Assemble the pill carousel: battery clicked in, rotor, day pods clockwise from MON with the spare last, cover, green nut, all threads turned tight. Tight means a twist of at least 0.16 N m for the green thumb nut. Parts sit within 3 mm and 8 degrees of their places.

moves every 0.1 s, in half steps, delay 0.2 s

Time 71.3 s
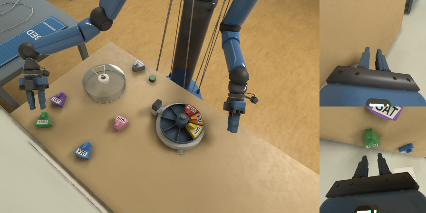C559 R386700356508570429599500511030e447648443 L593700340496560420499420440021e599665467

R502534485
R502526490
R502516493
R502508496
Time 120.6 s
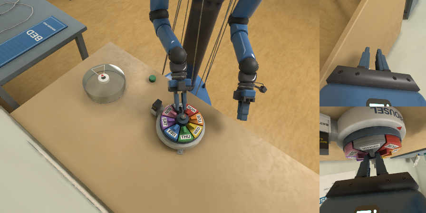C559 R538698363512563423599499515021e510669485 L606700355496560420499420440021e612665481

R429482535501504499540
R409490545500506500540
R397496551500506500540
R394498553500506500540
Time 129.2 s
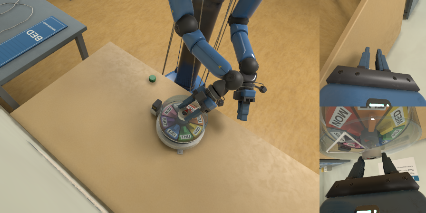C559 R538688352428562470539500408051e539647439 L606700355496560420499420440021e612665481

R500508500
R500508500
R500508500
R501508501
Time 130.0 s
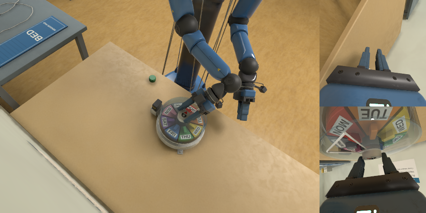C559 R538692352428562470539500408051e539647438 L606700355496560420499420440021e612665481

R501508501
R501504501
R500502500
hold
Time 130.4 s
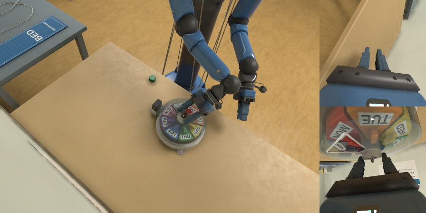C559 R538694352428562470539500408051e539647438 L606700355496560420499420440021e612665481

hold
hold
R500498500500500500515
hold
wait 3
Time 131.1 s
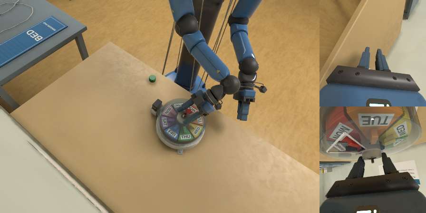C559 R538694352428563470539500408051e539646438 L606700355496560420499420440021e612665481

hold
R501498501
R500492503
R498482504
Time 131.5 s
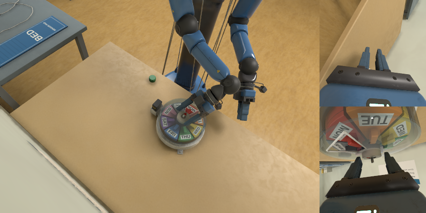C559 R538694352428562470539500408066e540646438 L606700355496560420499420440021e612665481

R497472506500498497500
R494468511502494493500
R486468523503488492500
R478476542508482488493
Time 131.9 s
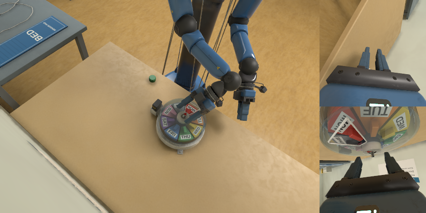C559 R537689353430564469540500408066e539648439 L606700355496560420499420440021e612665481

R472490558512476481500
R466506572517470477500
R459520583520464474500
R458528590521460473500
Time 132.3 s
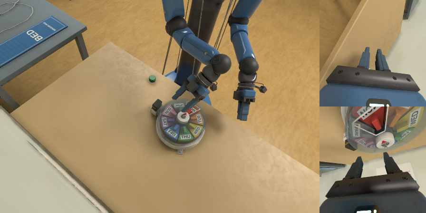C559 R532686363444574464555500416059e530658451 L606700355496560420499420440021e612665481

R456532594525460474500
R455538598528460477500
R454540601529460479500
R454540601532460482500
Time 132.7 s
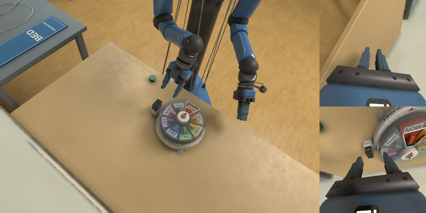C559 R523692384472590465578500437059e515667472 L606700355496560420499420440021e612665481

R453540600535458485500
R455540596533460486500
R459536589532466490500
R467526571524472494500
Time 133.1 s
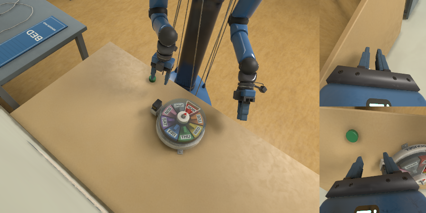C559 R512701407494598483594500465059e509669490 L606700355496560420499420440021e612665481

R477516546517482498500
R488510525510490499500
R494504511506496500500
hold
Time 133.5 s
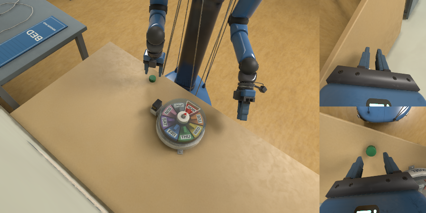C559 R506707420500600499598499483059e509669498 L606700355496560420499420440021e612665481

hold
hold
R500514497
R499530499
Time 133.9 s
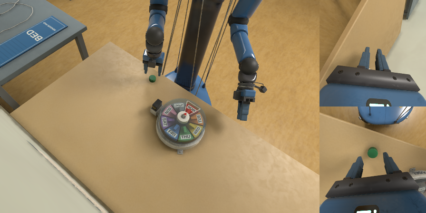C559 R506707421500600500599500483059e509669498 L606700355496560420499420440021e612665481

R500538500
R500540500
R499536499
R499528499499500501500
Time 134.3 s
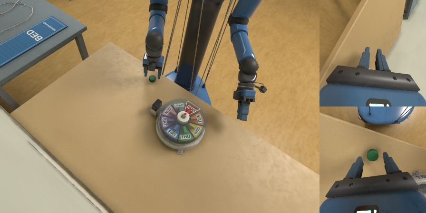C559 R506714421500600500599500483059e509669499 L606700355496560420499420440021e612665481

R500518500
R501510501
hold
R500500500
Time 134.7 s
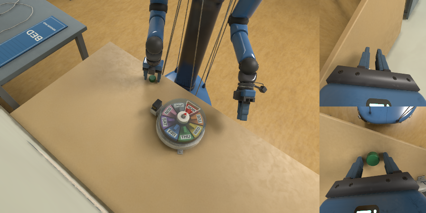C559 R505719421500600500599500483059e509669500 L606700355496560420499420440021e612665481

R500500500500500500460
R500500500500500500460
R500500500500500500460
R500500500500500500460
R500500500500500500462
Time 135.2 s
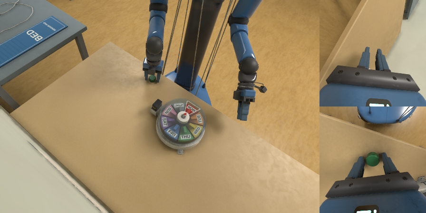C559 R505720421500600500599500483045e509669500 L606700355496560420499420440021e612665481

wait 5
R500494500
R501486499500498500500
R503474492500492500500
R508464482500480500500
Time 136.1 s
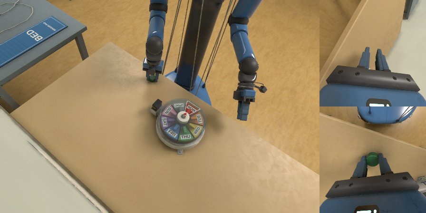C559 R505719421500600500599500483035e509669500 L606700355496560420499420440021e612665481

R519458464499460499500
R528454447497440500500
R536450429493422501500
R541450417489412502500
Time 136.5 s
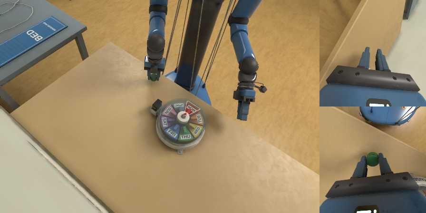C559 R508712416500600499600500501035e509669495 L606700355496560420499420440021e612665481

R542452416487408504500
R543452417486406505500
R543454417487408506500
R542456416487408509500
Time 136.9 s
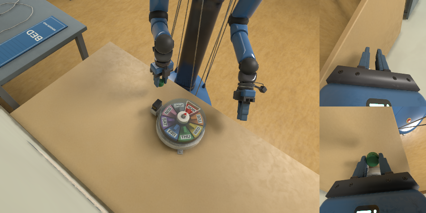C559 R516701399501600492579504561035e510669479 L606700355496560420499420440021e612665481

R542460416491406511500
R543466417497406511500
R542470418501406513500
R542474421504408513500
